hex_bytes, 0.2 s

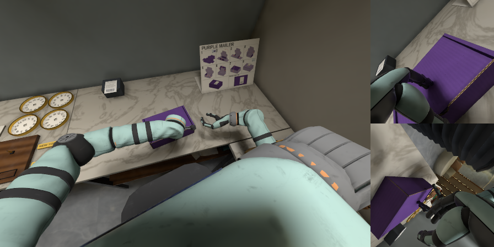R 108 509 345, -66 28 70, -69 14 -71, 24, tips 13 21 105, 18 57 105, 3 57 105. L -56 568 299, 3 100 -7, 40 -8 -91, 79, tips 12 7 104, 18 -84 106, 4 -87 105. Base. Head -26 57. Camera 665, 1 86 52, 100 -1 0

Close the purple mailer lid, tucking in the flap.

800800800800800800B418008008008008008008008008007F97F97FD8008008000B0800800800800800800800800800800800800800800
